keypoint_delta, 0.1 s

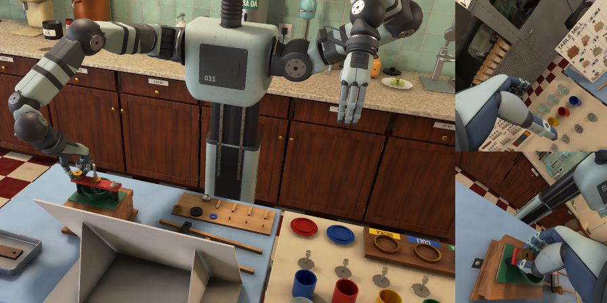R -372 616 899, 0 100 1, 66 -1 75, 18, tips 13 23 105, 20 53 106, 5 54 105, -8 34 52. L 261 331 762, 0 100 0, 25 0 97, 81, tips 13 10 103, 18 -89 104, 3 -89 105, -11 -90 102. Base. Camera 776, 3 51 86, 100 -6 0

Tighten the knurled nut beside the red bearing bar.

R500501501505499520497499479t501518494i498491497m500492497r500500498 L499500500500499501500499501 B500500500
